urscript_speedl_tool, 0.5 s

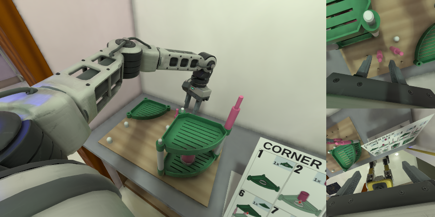R 306 44 113, 0 100 0, 76 0 -65, 110. L 123 384 464, -14 99 -9, -51 0 86, 46. Base. Head 40 39. Camera 551, 0 63 77, 100 0 0

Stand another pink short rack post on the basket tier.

speedl(in_tool([0.000, 0.000, 0.000, 0.00, 0.00, 0.00]), a=5) # right
rq_move(0) # right
speedl(in_tool([-0.022, 0.001, 0.096, 0.00, 0.00, 0.00]), a=5) # left
rq_move(149) # left
set_base([0.000, 0.000, 0.000])
set_head([0.00, 0.00])
